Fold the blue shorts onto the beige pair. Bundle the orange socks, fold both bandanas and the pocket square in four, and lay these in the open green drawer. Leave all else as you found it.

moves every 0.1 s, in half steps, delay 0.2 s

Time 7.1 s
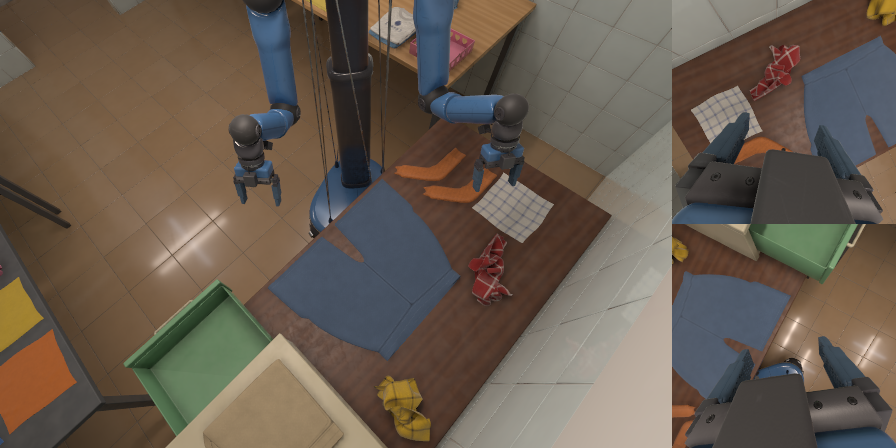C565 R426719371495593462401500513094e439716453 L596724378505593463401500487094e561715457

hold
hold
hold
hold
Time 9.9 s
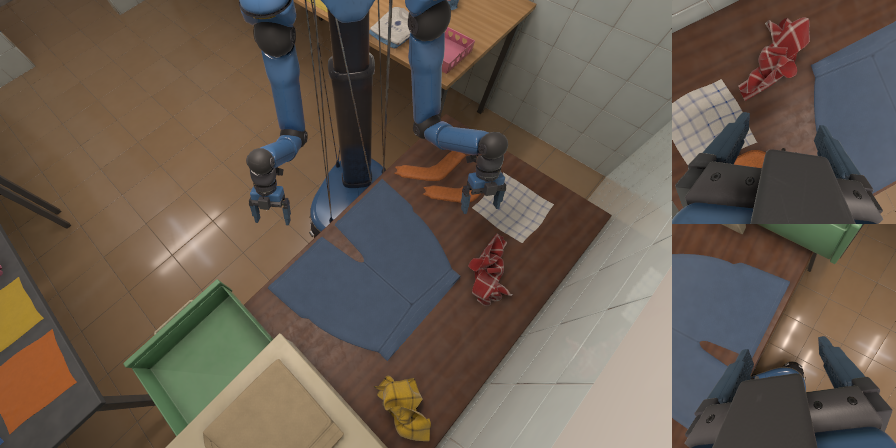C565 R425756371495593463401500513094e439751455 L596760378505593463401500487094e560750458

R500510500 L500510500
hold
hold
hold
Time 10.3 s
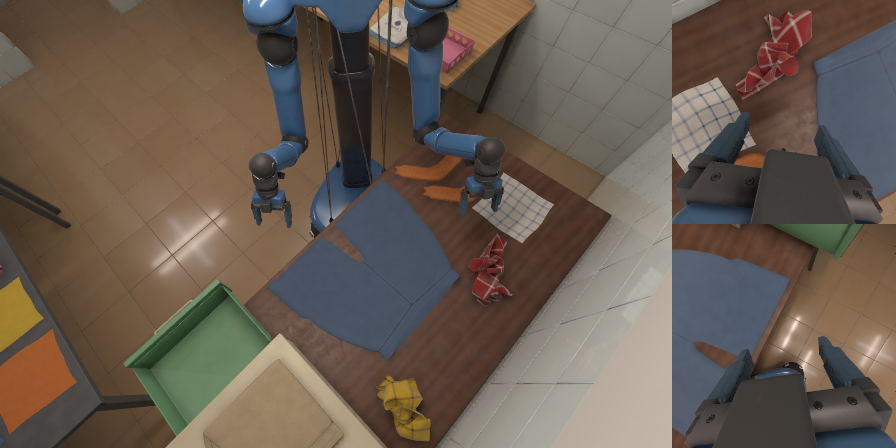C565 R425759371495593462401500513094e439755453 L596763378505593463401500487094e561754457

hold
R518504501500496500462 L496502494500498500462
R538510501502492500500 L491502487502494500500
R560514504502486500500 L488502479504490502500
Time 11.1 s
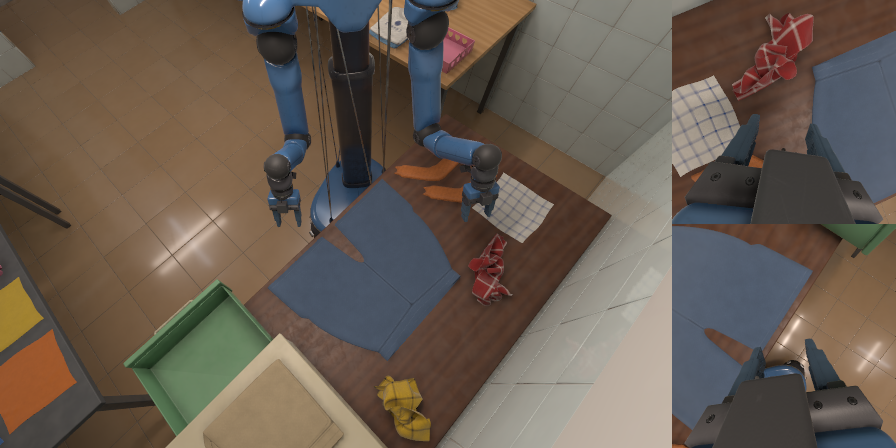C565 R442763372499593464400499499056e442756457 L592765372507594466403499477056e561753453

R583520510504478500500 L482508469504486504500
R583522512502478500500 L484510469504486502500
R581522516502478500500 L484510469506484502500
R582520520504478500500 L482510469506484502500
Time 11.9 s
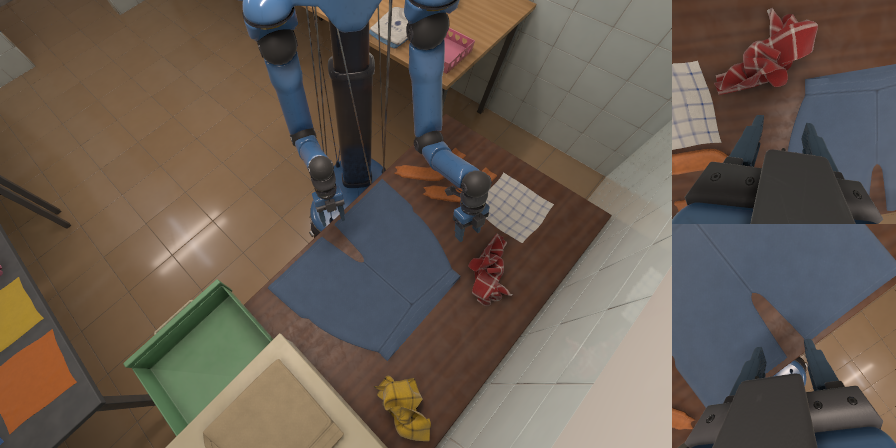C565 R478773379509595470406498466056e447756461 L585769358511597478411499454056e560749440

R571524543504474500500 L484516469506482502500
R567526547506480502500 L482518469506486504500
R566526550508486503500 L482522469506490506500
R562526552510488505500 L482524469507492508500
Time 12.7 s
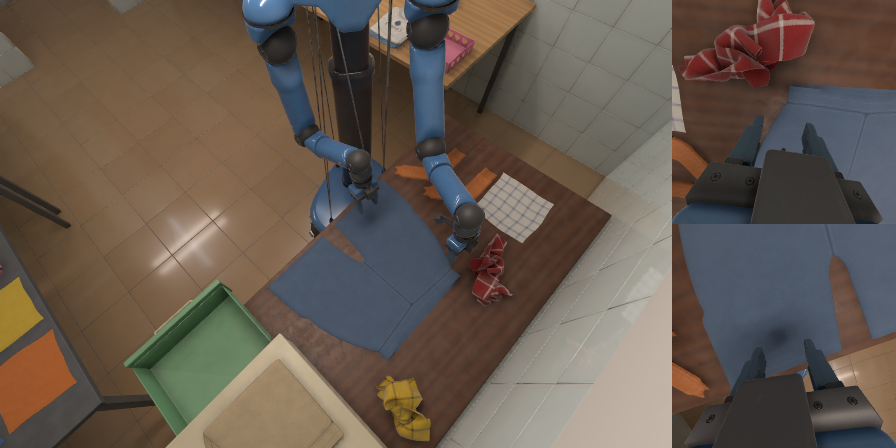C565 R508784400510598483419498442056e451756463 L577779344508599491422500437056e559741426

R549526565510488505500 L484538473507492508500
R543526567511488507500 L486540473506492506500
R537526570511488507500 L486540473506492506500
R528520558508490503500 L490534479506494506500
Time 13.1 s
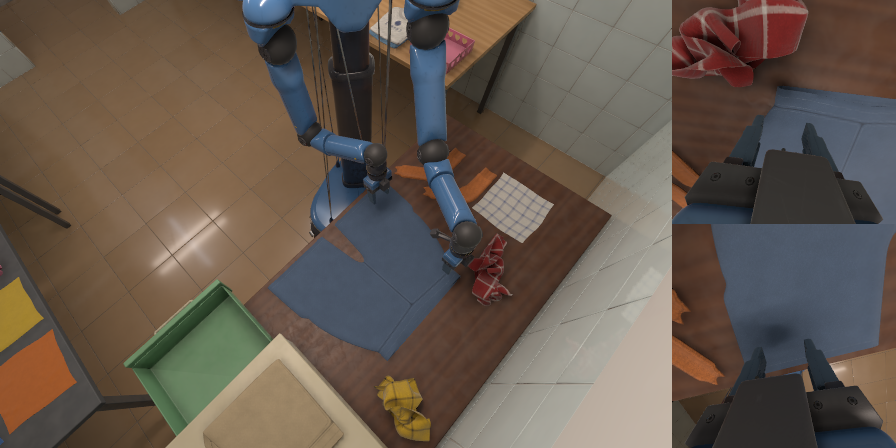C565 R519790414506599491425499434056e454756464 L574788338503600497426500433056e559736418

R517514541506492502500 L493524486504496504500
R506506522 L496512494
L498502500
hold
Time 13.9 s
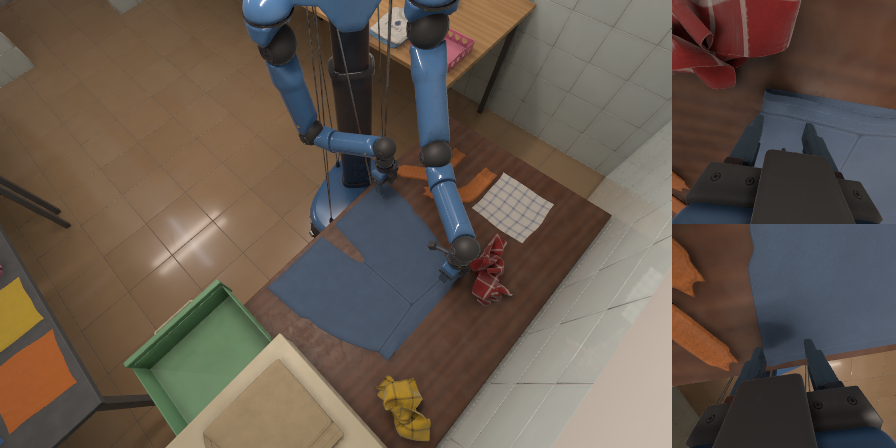C565 R523795423503600497429500430056e454756465 L572795335500600500429500430056e560731413

hold
hold
hold
L498500502
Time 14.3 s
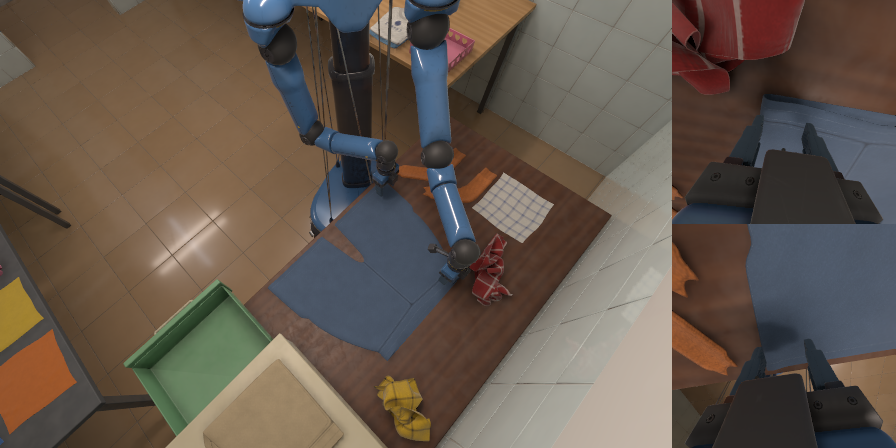C565 R523797423502600498429500430056e455756464 L573799334500600500429500430056e560730413

hold
R500502500 L500502500
L500504500
R500504500 L500506500
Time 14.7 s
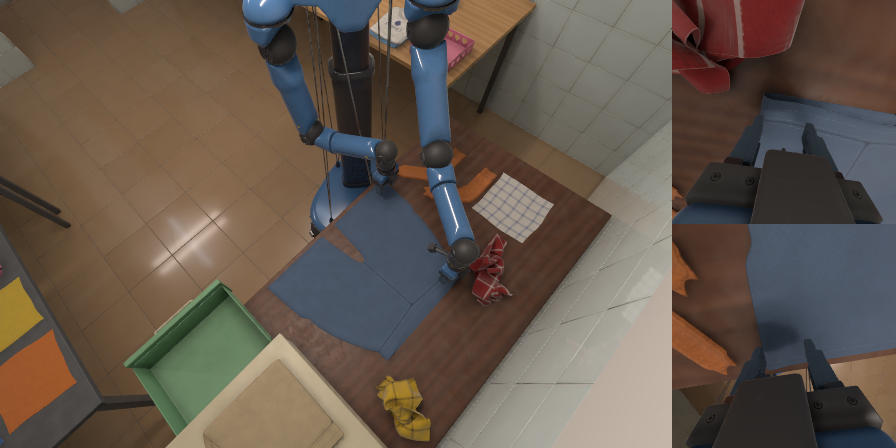C565 R523797424502600498429500430056e455756465 L572799335500600500429500430056e560730413

R500504500 L500506500
L500506500
R500502500 L500506500
L500506500
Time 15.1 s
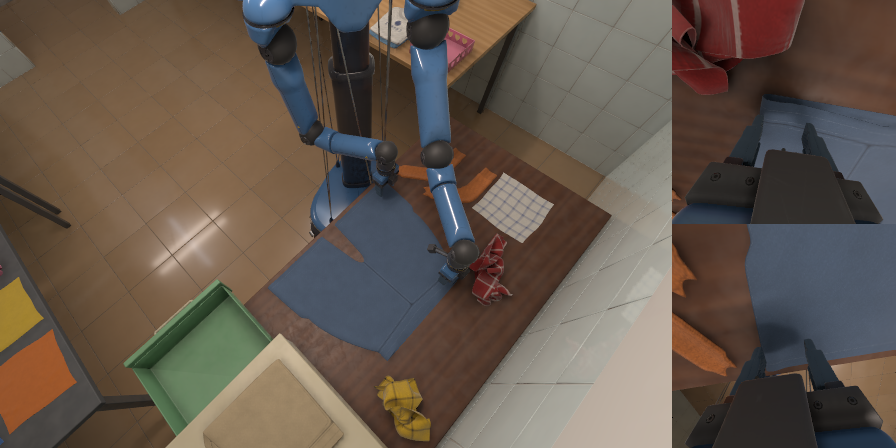C565 R523798424502600498429500430056e454756465 L572801334500600500429500430056e560730412

R500502500 L500506502
R500502500 L500506502
R500502500 L500506500
R500502500 L500504500
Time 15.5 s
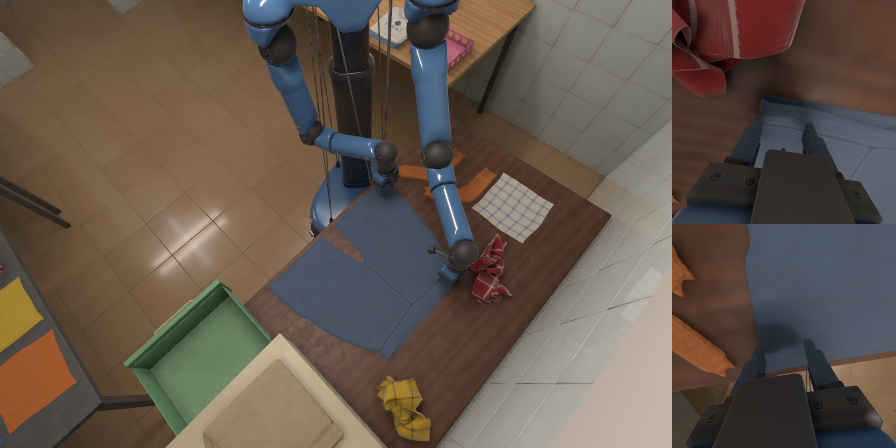C565 R523799423502600498429500430056e454756465 L573802335500600500429500430056e560730412

hold
hold
hold
R500510498500500502510 L500504500
R502522496502500504500 L502506500
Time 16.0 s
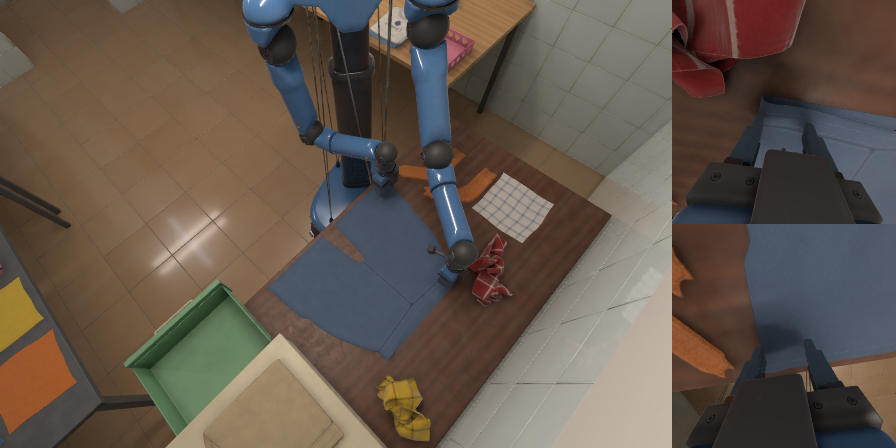C565 R523799423502600498429500430056e454756465 L573803335500600500429500430056e560730412

R502526494 L502508500498502498500
R501524492502500502500 L502508500
R500514496
hold
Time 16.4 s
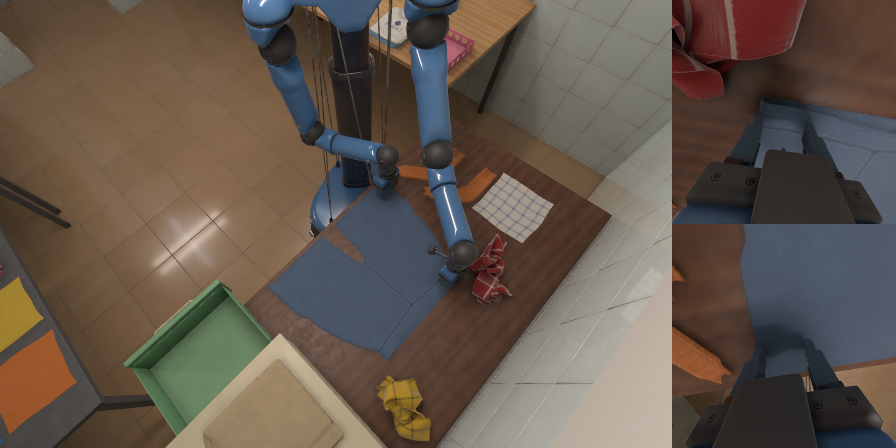C565 R523804422500600499429500430060e456756464 L573805335500600500428500430056e560730412

hold
hold
R500500500
hold
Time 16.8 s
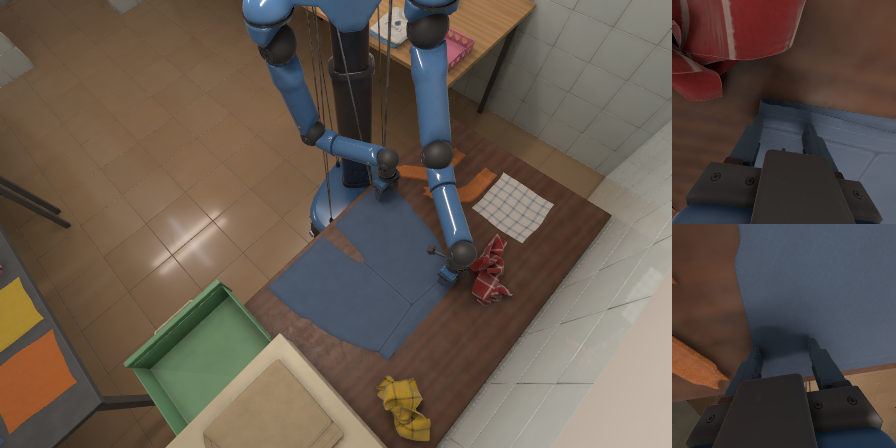C565 R523805422500600500429500430066e456756464 L573805335500600499428500430056e560730412

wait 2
L500500500
R500502500 L500502500
L500504500
R500502500 L500506500
R500502500
R500502500 L500502500
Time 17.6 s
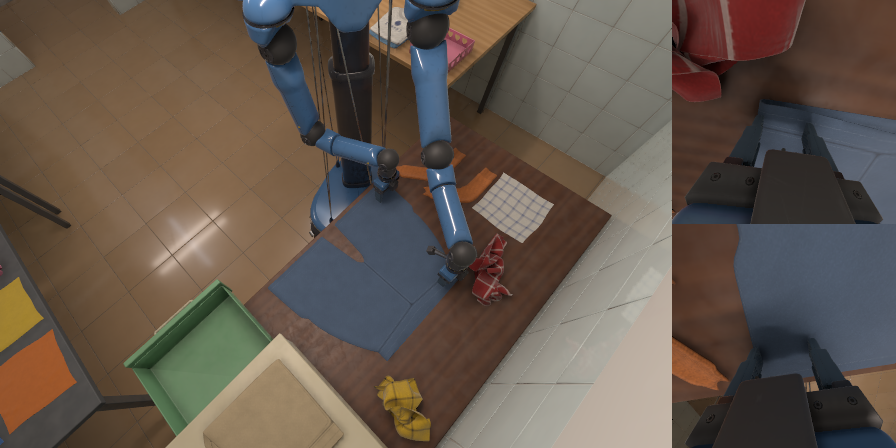C565 R524805422500600500429500430066e456756464 L573806334500600499428500430056e560729412

R500502500 L500502500
R500502500 L500502502
R500502500 L500504502
R500502502 L500504500
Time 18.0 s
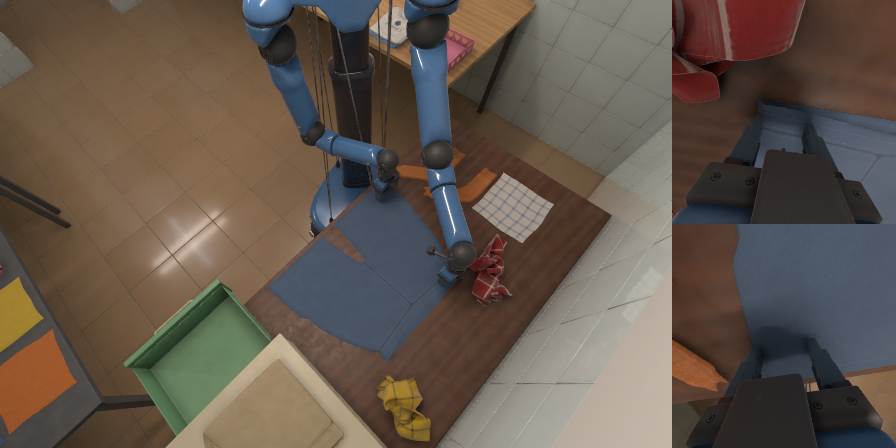C565 R524806422500600500429500430066e456756464 L573806335500600499428500430056e560729412

R500502502 L500504500
R500502500
hold
L500506500
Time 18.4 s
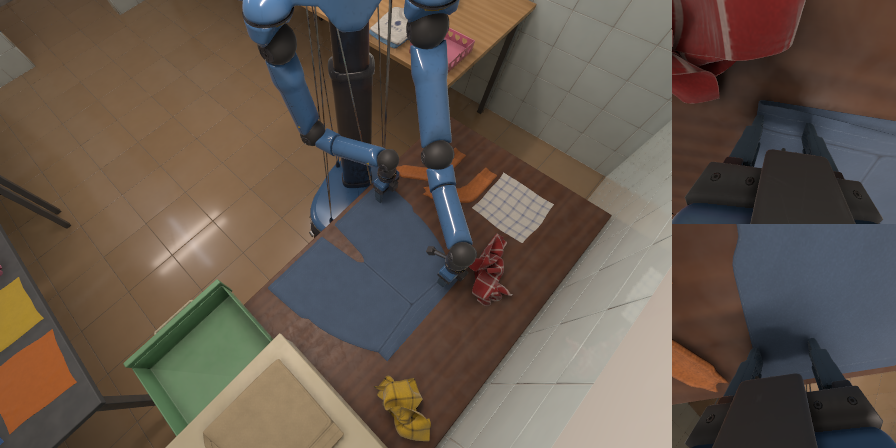C565 R524806422500600499429500430066e456756464 L573806334500600499428500430056e560729412

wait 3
R500502500
R500504500
hold
hold
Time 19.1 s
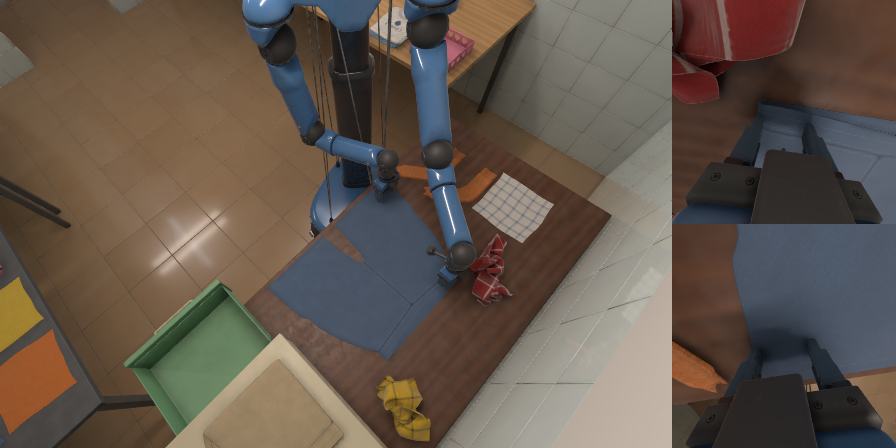C565 R524807422500600499429500430066e456756464 L573807334500600499428500430056e560729411

R500504498
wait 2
R500504498500500500490 L500506500500500500491
R498504496500500500490 L498506498
R496504494500500500490 L496506498500500500490
R496504494502500500490 L496506496
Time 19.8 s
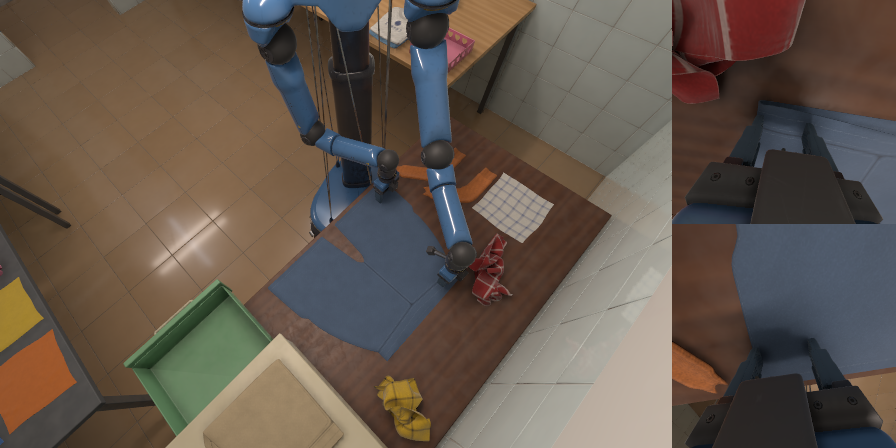C565 R523807422500600499429500430058e456756464 L573807334500600499428500430056e560729411

R494504494502500500490 L494508494502500500490
R494506494500500500491 L494508494502500500490
R494506494500500502490 L496506496500500502490
R494504494500500502492 L496506496500500502490
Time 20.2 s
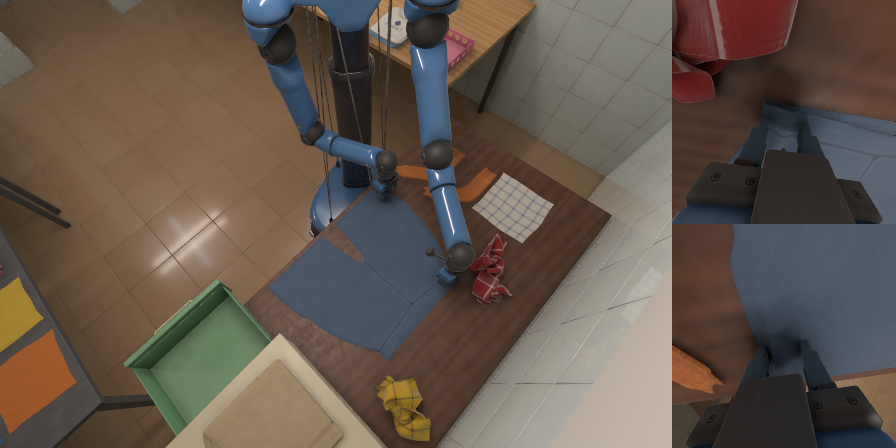C565 R522807421500600499429500430039e455756464 L572807333501600499428500430036e560727410

R494504494500500500490 L496506496500500500490
R494504494 L496506496500500500493
R494504494502500500490 L494506494500500500490
R492504495 L494506494
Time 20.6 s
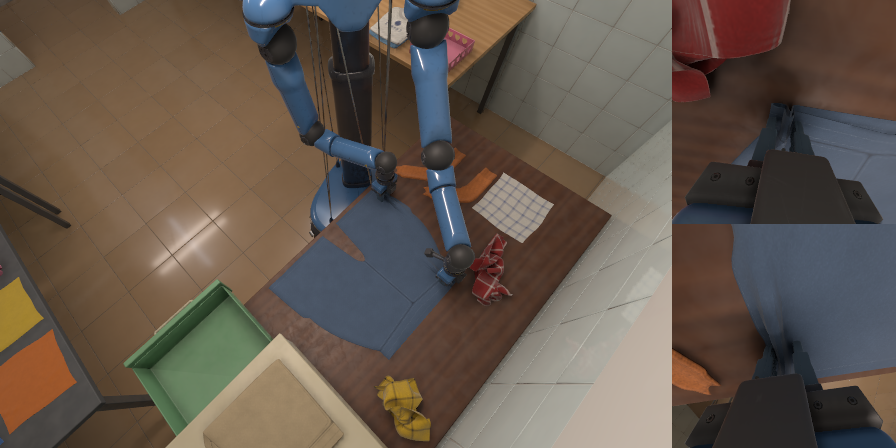C565 R521807420500600499429500430026e455756464 L571807333500600499428499430020e560727409

R494504494500500502492 L496506494500500500494
R494506494 L496506494
R494504494500500500495 L494508494
R492504495 L494508494
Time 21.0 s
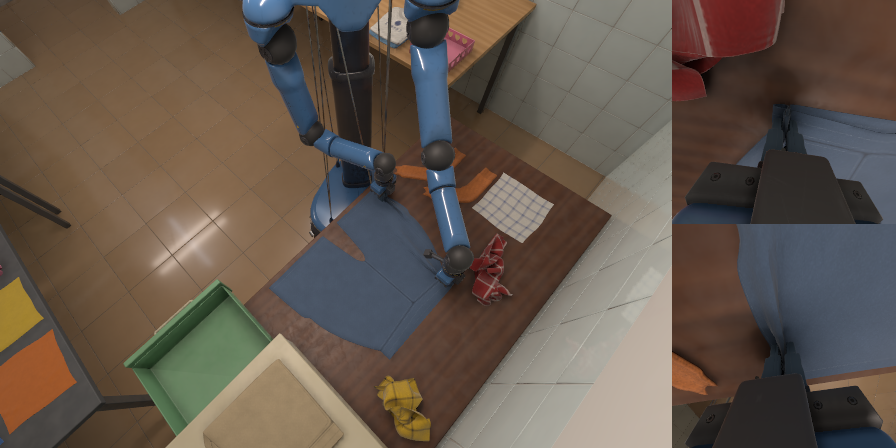C565 R520807419500600499429499430009e455756463 L570806332500600499429500430009e560725408

R492504495 L494506494500500500495
L496506496500500500495
hold
R498506498
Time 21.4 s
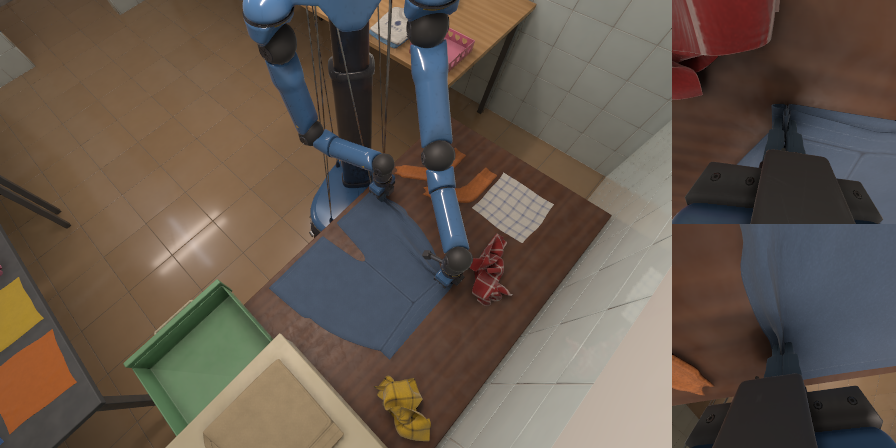C565 R519807418500600499429500430004e454756464 L569806331500600500428500430007e559724406

R498504498 L498506498
hold
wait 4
R498492496500500498500 L500500500
R493476492498500496500 L498492498498500500500
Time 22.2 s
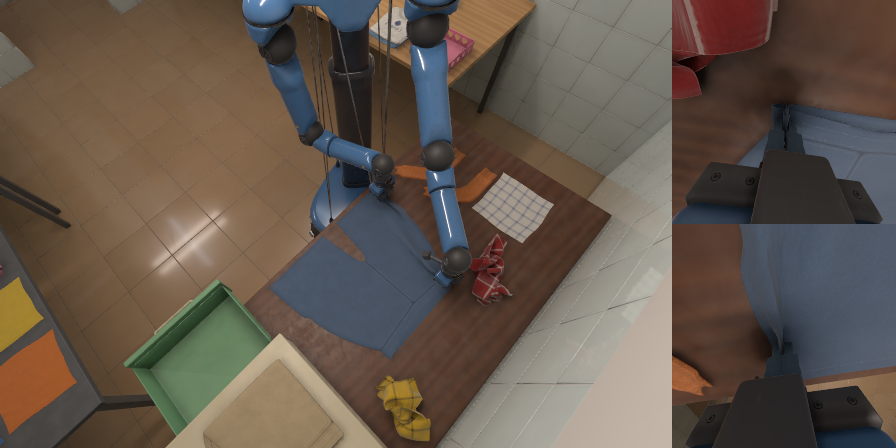C565 R519807418500600499429500430004e454756464 L569806331500600500428500430006e559723406

R489460487494500494500 L498484496498500498500
R484450479491500493500 L496474494498498498500
R478446475493500492500 L494472496498498498500
R476446474494500494500 L494472496498500496500
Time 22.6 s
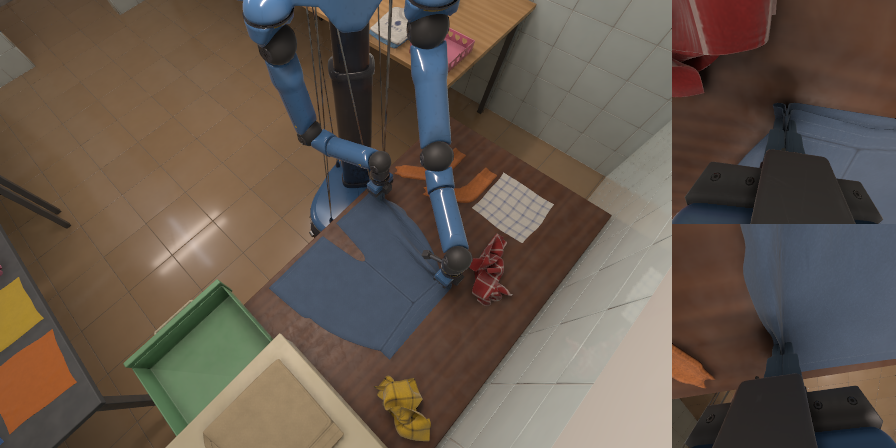C565 R517799414505600495429500430004e452756465 L569803330501600499429500430006e558726408

R474450470491500493500 L494474494498500496500
R472456466489500491500 L493478490496500498500
R467460462491500493500 L491482491498500498500
R467462462491500493500 L491482491498500498500
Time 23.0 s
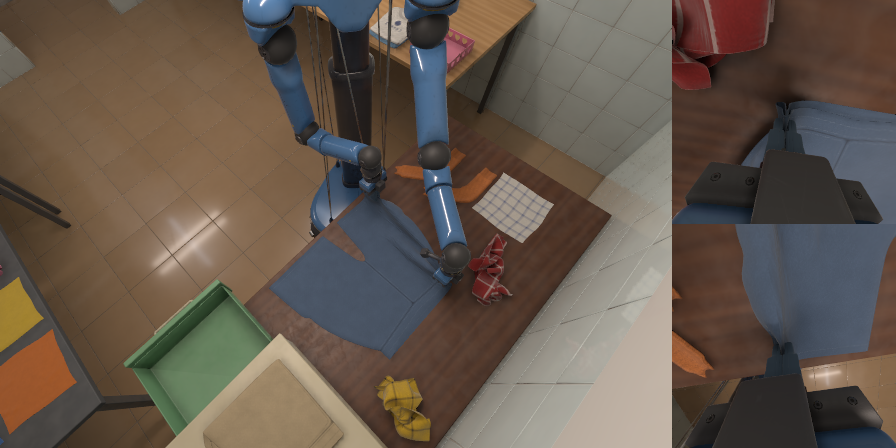C565 R511788408511599489429500430004e449757465 L567797329503600496429500430006e557728410

R467464460491500493500 L491482491498500498500
R465466460492500495500 L491484491498500498500
R465466460494500494500 L489484489498500498500
R465468460494500494500 L489484489498500498500
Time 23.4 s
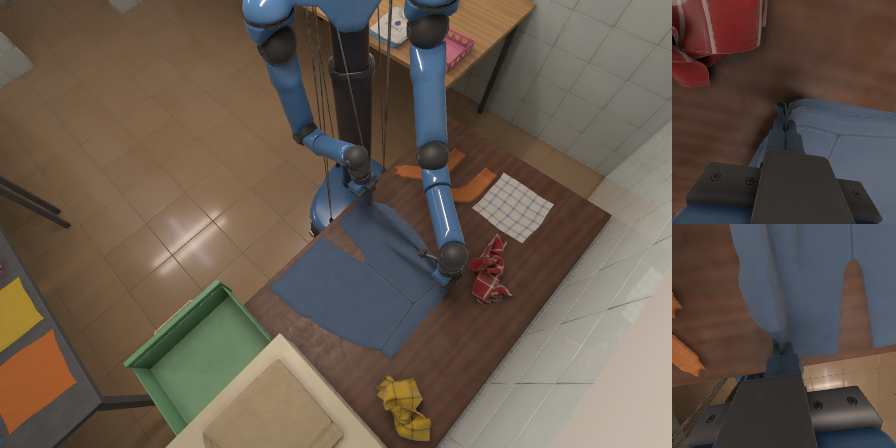C565 R504780399516597484429500430004e448757465 L565794327505600495429500430006e556727409

R472474468494500494500 L493488492498500498500
R480482477 L496492494
R489490489
hold
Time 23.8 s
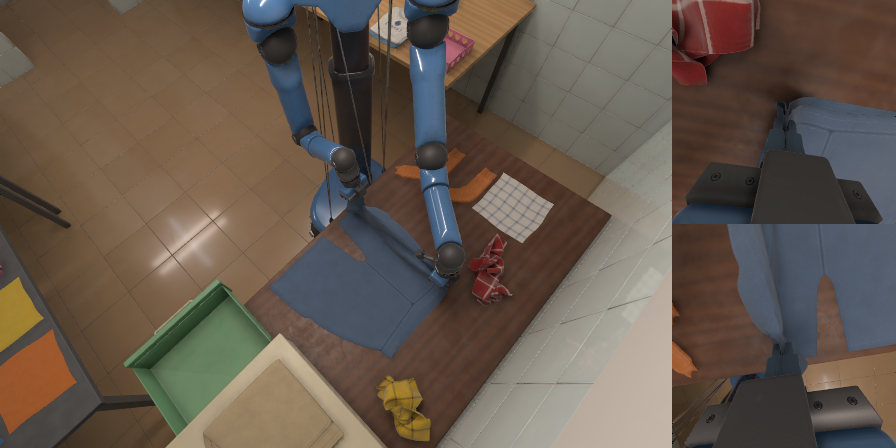C565 R497774392520596480429500430004e448757463 L563791325506600494429500430006e555726408

hold
L500498500
L500498500
hold
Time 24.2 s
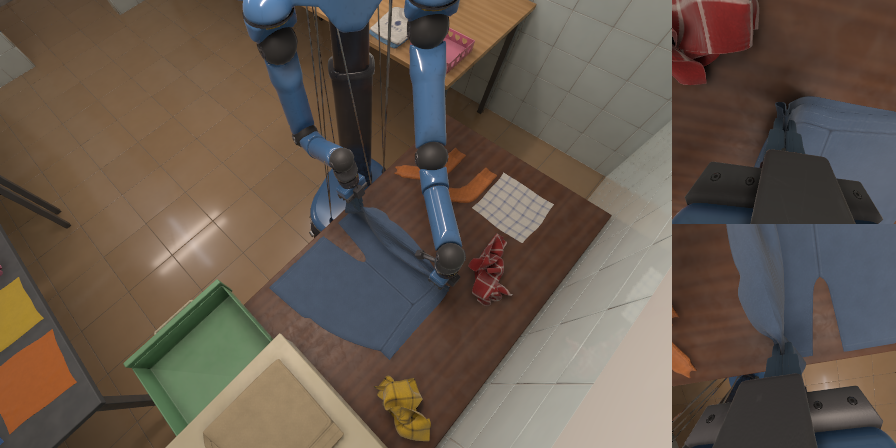C565 R497774392520596480429500430004e448756463 L563791325506600494429500430006e555726408

hold
hold
B502497500
B507492500
B514485500
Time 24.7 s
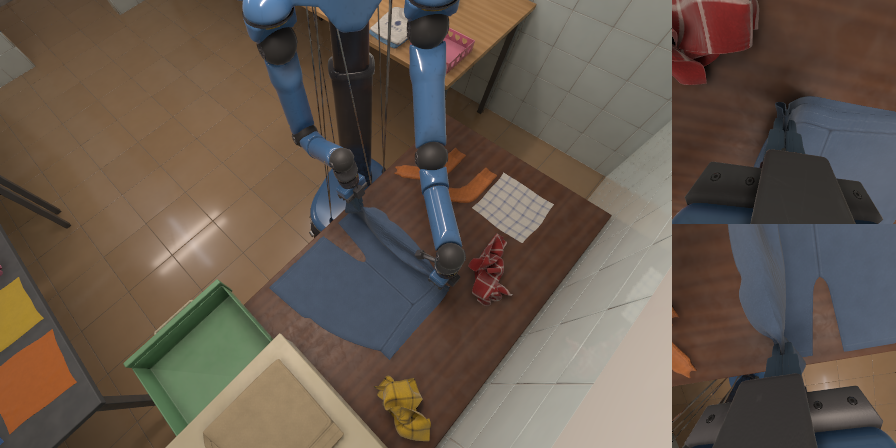C565 R497774392520596480429500430004e448756462 L563791325506600494429500430006e554726408

R496500496500500498500 B520479500
B525474500
B529470500
B532467501
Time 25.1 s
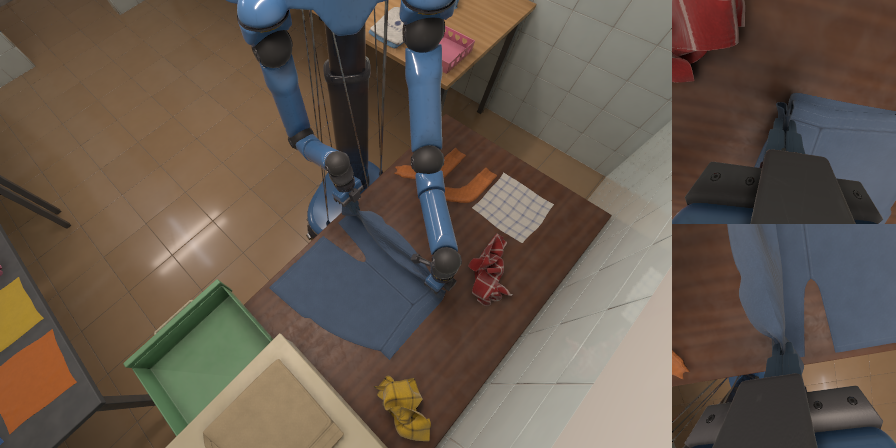C565 R490774385520596479429500430004e440756454 L557791318505600494429499430006e546726399

B532466501
B532466500
B530467500
B528470500
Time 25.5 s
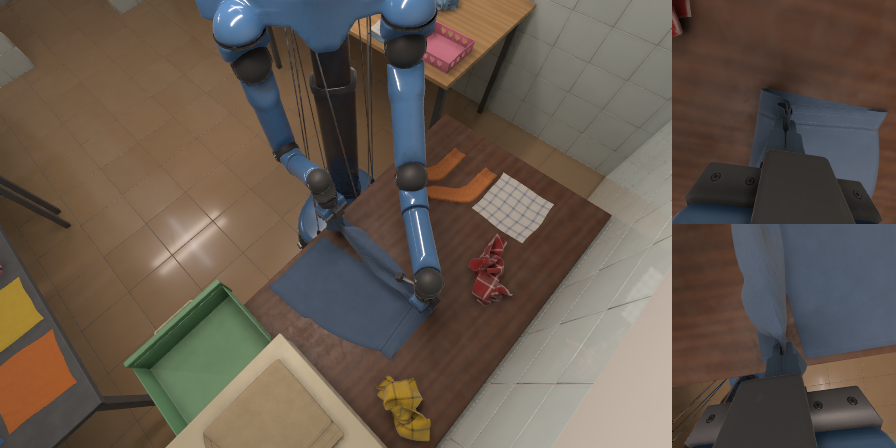C565 R476774370520596480429500429004e425756439 L543791303506600494429500430006e532726385

B525474500
B521478500
B515483501
B509490500
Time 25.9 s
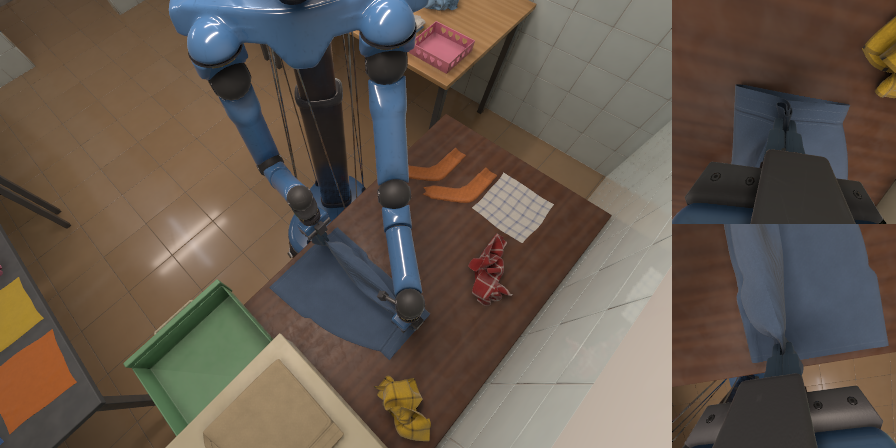C565 R464774357520596480429500429004e414756428 L530791290506600494429500430006e521726373

hold
hold
hold
hold
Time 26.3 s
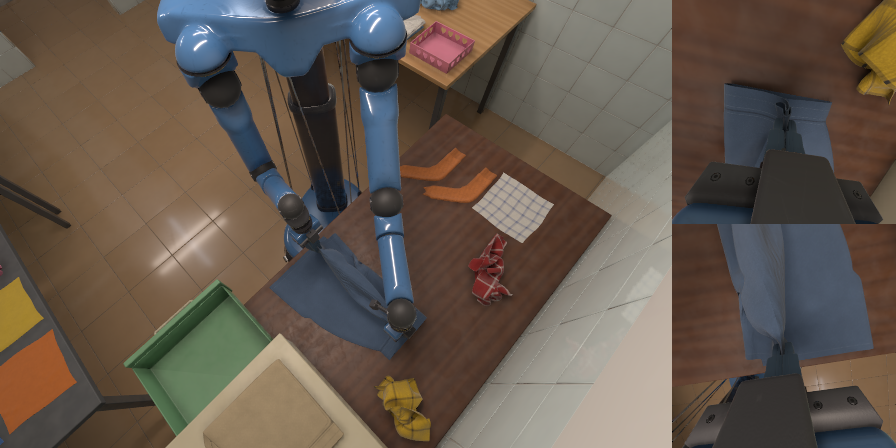C565 R460774354521596480429500429004e411756425 L526791287506600494429500430006e518726370

hold
hold
hold
hold
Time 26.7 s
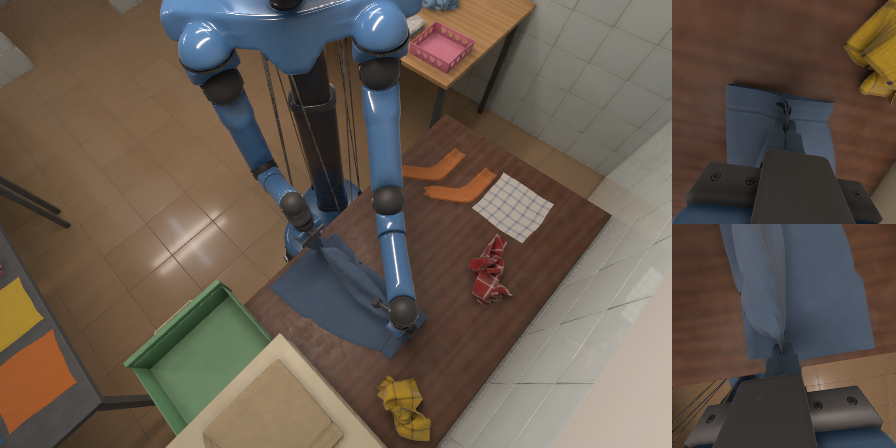C565 R461774354520596480429500430004e412756425 L527791287506600494429500430006e518726371

hold
hold
hold
R500502500 L500502500
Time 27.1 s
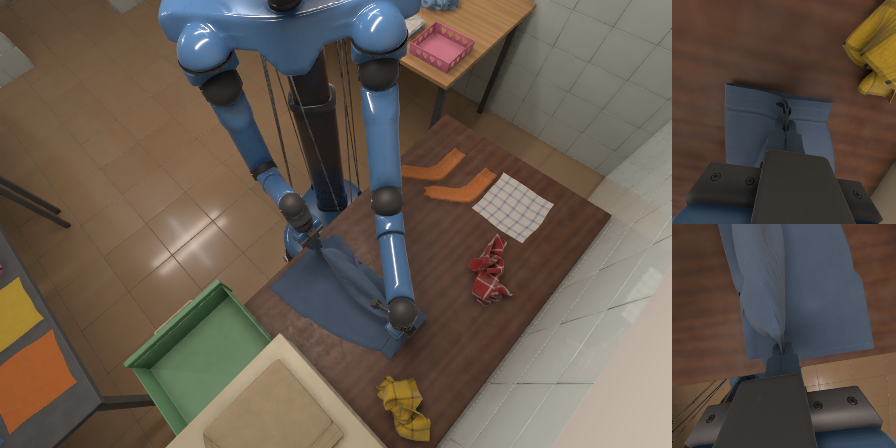C565 R461774354520596480429500430004e411756425 L527791287506600494429500430006e518726370

R500512500e500512500 L500512500e500512500
R500526500e500528500 L500526500e500528500
R500538500e500540500 L500538500e500540500
R500540500e500542500 L500542500e500542500
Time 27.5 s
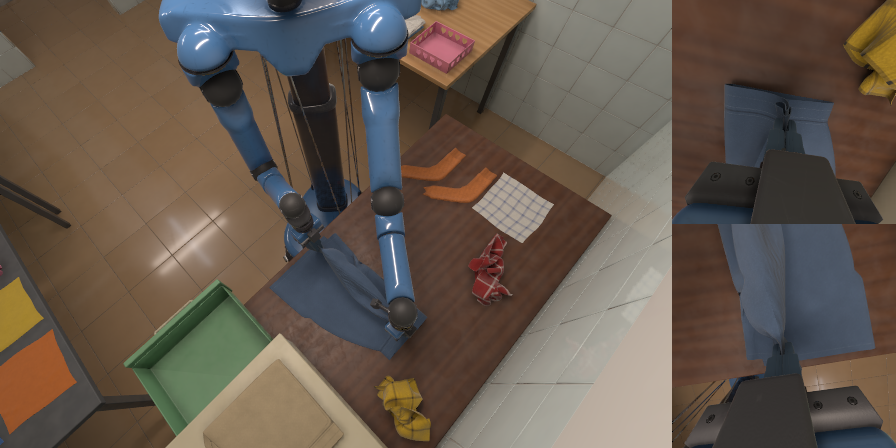C565 R461776354520596480429500430004e411759425 L527793287506600494429500430006e518729370

R500534500e500540498 L500536500e500540500
R498520500e500524498 L500518500e500524500
hold
R500498502
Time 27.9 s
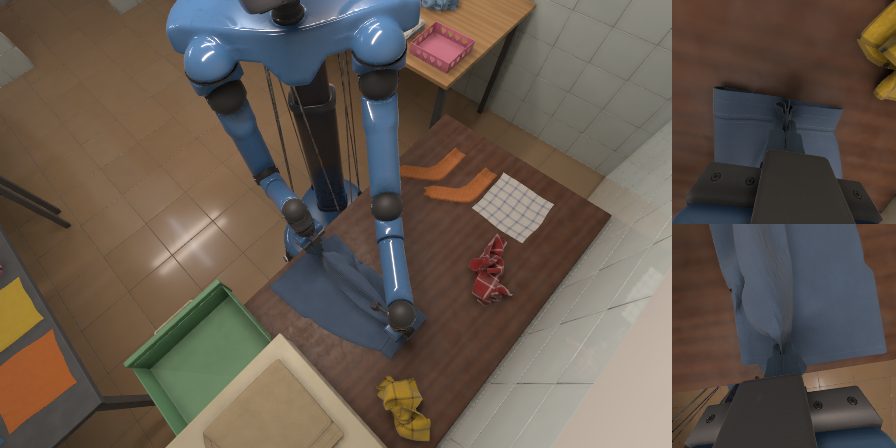C565 R461784354520596480429500430004e411767425 L527801287506600494429500430006e518737371

hold
hold
hold
hold
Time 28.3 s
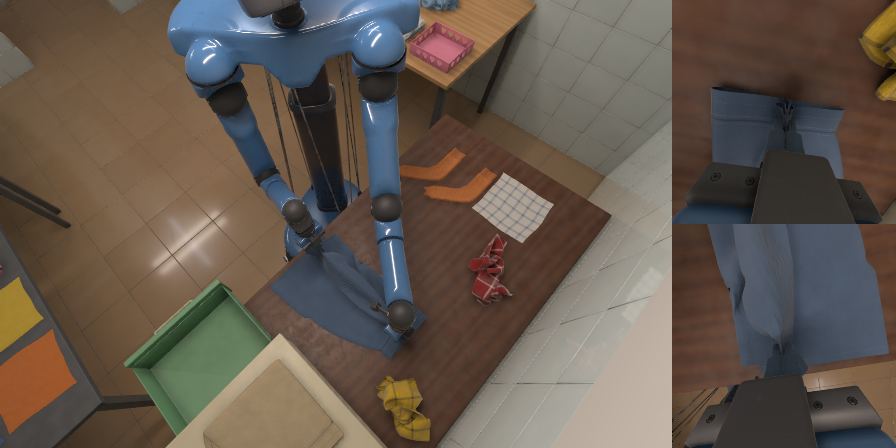C565 R461784354520596480429500430004e411767425 L527801287506600494429500430006e518736370

hold
R492502495502500500500 L498500500500500498500
R483506485504500498500 L496500498500500496500
R474510476506498498500 L494500496498500494500
R468514470508498497500 L492500495497500492500
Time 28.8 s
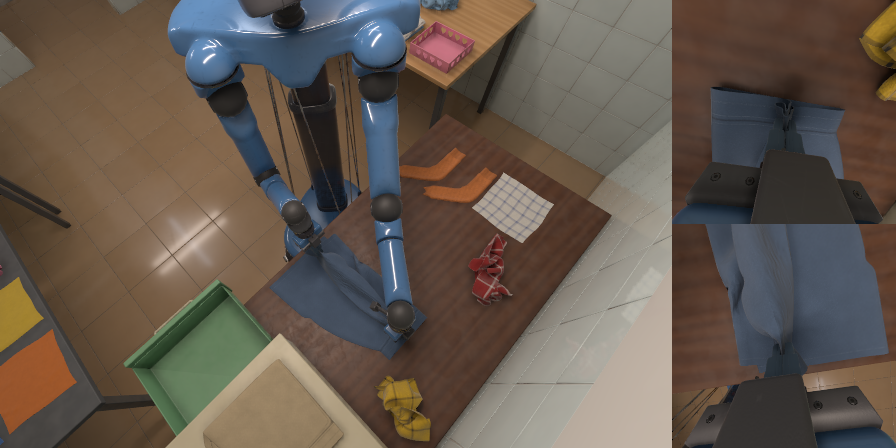C565 R459785353521596481429502430004e411767425 L527801287507600494429501430006e518736370

R464516468508498497500 L492502495499500492500
R466516468508498497500 L494502494499500492500
R468518468510498497500 L494502494497500490500
R466520468510498497500 L494502494497500490500
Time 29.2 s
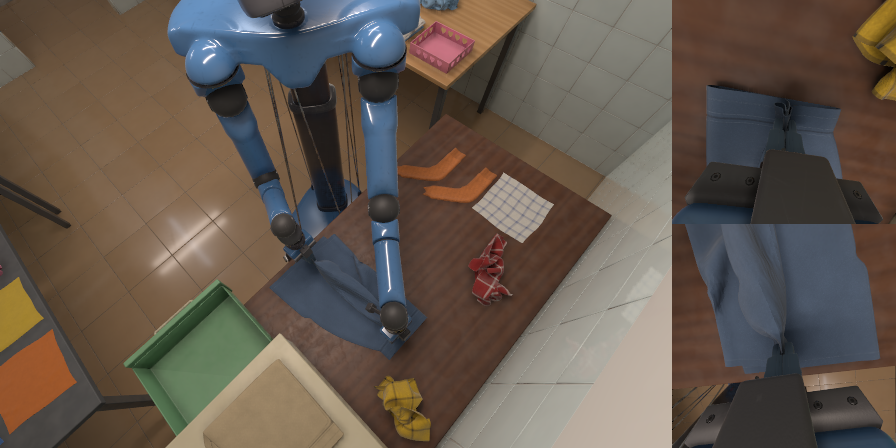C565 R451789346523596488431508428004e411766420 L525802286513599493429504430006e515736370

R466522470510498495500 L494502496499498492500
R468524472512498495500 L494502496499498492500
R468526472514498497500 L494502496499500492500
R468528474514498497500 L496504494499500492500
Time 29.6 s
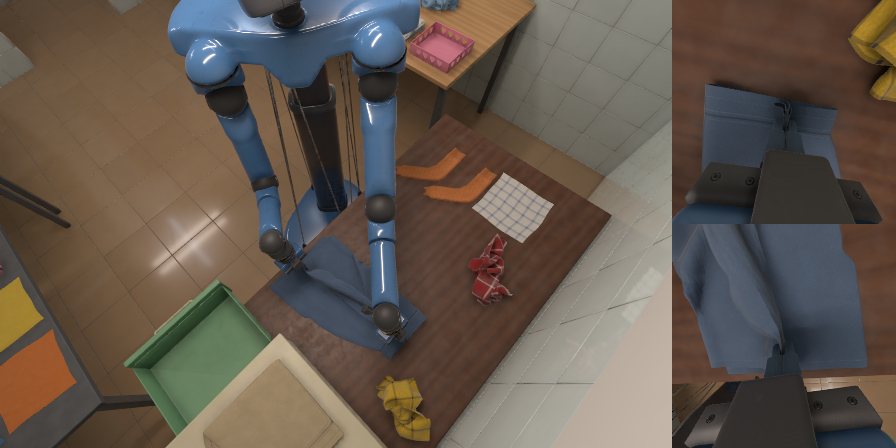C565 R444794339527596496432516428004e411765414 L524802285519598492430508429006e513735369

R470530476514498497500 L496504494499498490500
R472532478514498497500 L496506496499498490500
R479526481512498497500
R485520487508500497500 L498504498500500496500
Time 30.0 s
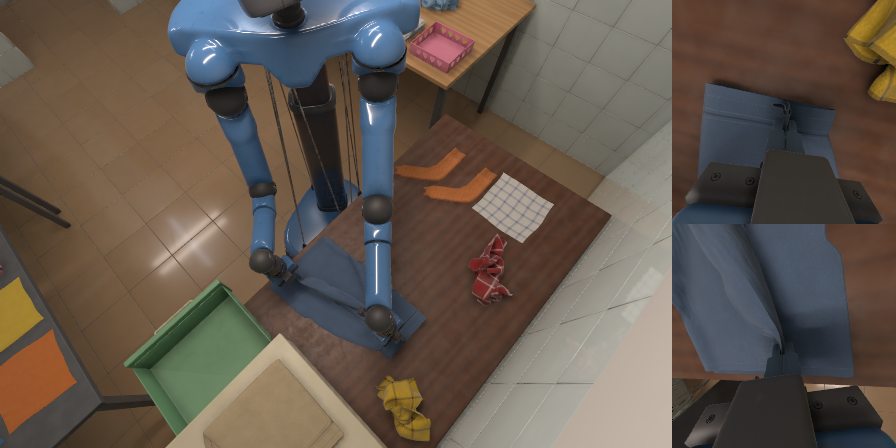C565 R438800334529595508434526429004e410763406 L523803284526596492432512428006e511733368

R492510495
hold
hold
hold
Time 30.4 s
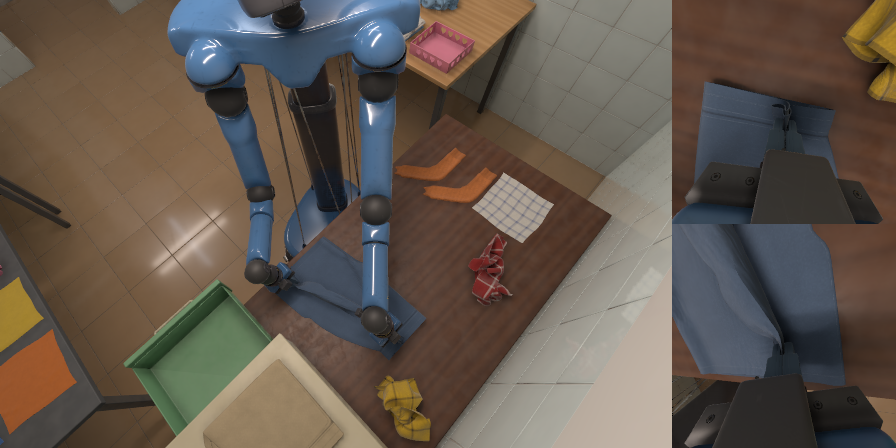C565 R436803332530595511435529430004e409762404 L522803284528596492432514428006e510732367

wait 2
R494498496496500506516 L498500496494500502514
R489496489491500513534 L491496491488502505532
R485498485487502513500 L487496487486504505500
R483500485487504513540 L485498487486504505540
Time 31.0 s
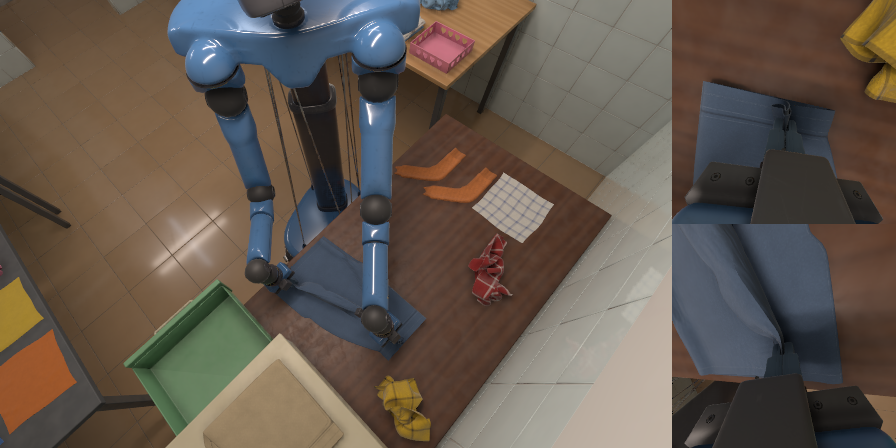C565 R435803331526596508433524429004e410762404 L521803283526596488431509428006e510735369

R481500483487502513540 L485498485488504505539
R481500481487502513500 L483498483490504503500
R478500477489502513500 L479496479492502499500
R474500474491502511500 L476498478494500496500
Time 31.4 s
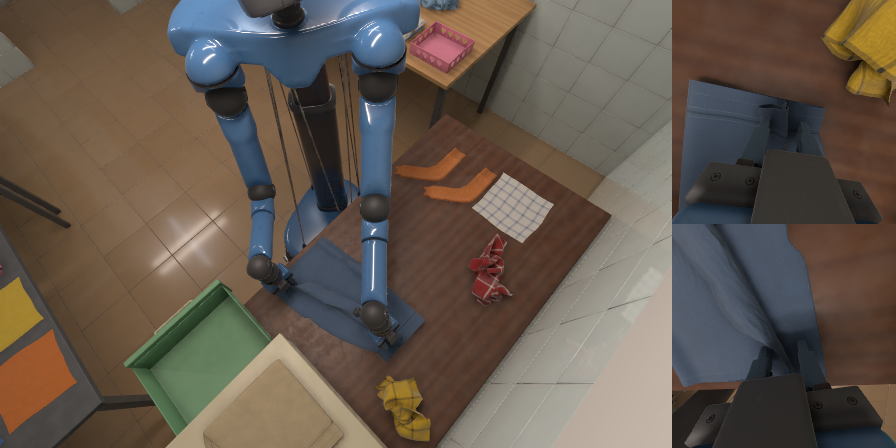C565 R430803327517599498430510429050e410763406 L518803279523595479429501430049e509737371

R470498470493502509500 L472496474494500494500
R470496470492502507500 L472494476493500492500
R478480473492500501500 L477484480494500494500
R489462481492500495500 L479468487496500496500
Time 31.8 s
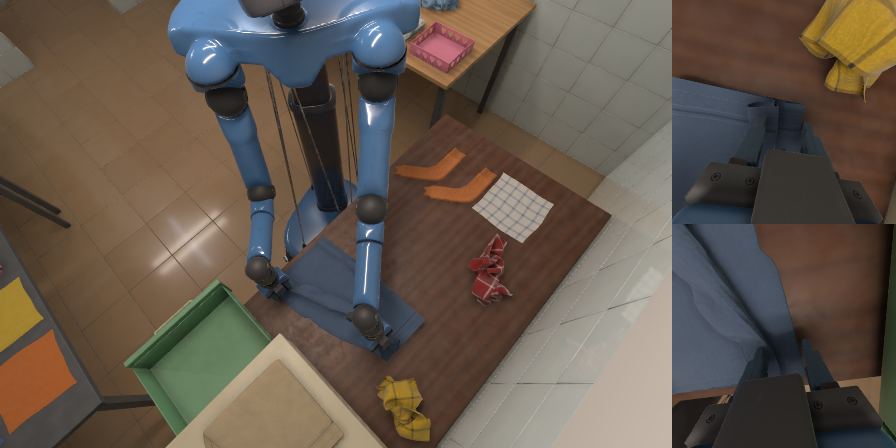C565 R424802321510599491429501430049e409762403 L512802274527593474429501430049e505732367

R507440489491500491500 L482442505
R526424498489500489500 L484422525
R542420505485500487500 L485420549504500504500
R553428508485500485500 L487430565509500507500
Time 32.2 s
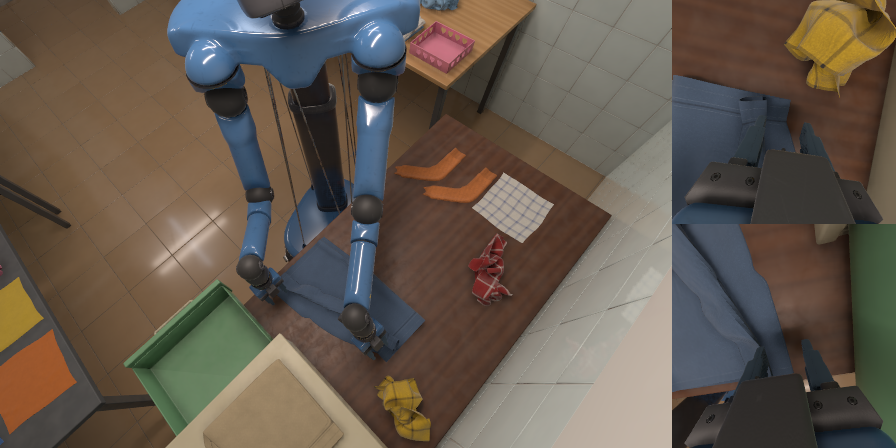C565 R425790318516597484429500430049e409762402 L508790275528592472429500430049e503735370

R549446509487500487500 L493448565511500509500
R541462507489500489500 L498464554511500509500
R524480504 L500482530
L501496510
